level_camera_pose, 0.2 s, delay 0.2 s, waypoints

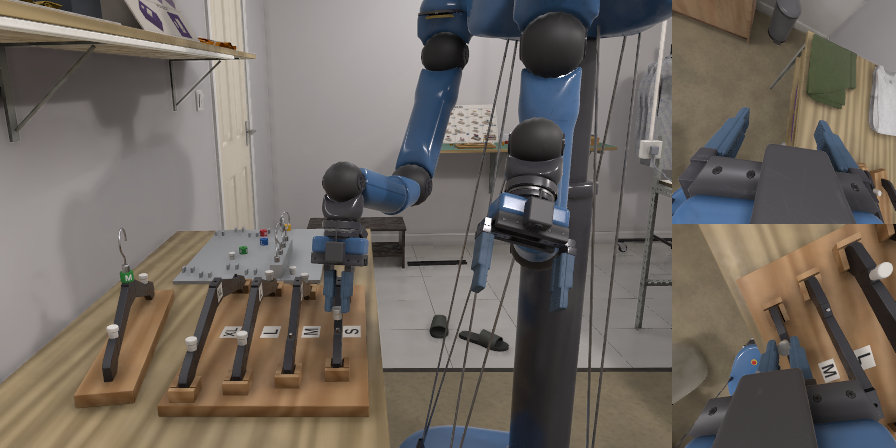R -6 398 938, -7 96 -29, -97 0 26, 19. L 228 270 667, -25 77 -59, -96 -27 6, 94. Base. Camera 528, -1 25 97, 100 2 0
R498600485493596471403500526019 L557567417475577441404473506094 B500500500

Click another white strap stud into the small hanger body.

R499601485493596472403500526000 L557567417475577441404474507094
